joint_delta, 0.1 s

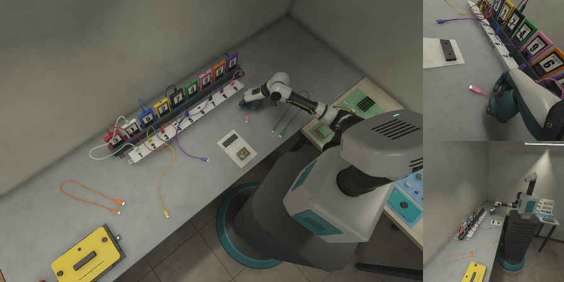R joints -7 39 111 56 -65 -14, 398 -313 24, -6 13 -99, 89 46 0, 7, tips 17 31 106, 18 63 108, 6 44 74, -10 40 66, -22 39 60. Torso joints 423. Base. Camera 180 305 1143, 22 -31 -93, -80 -60 1

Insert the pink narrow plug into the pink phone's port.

R496463497467494487501t500500500i500499500m499500499r500500501l500500500 B500500500
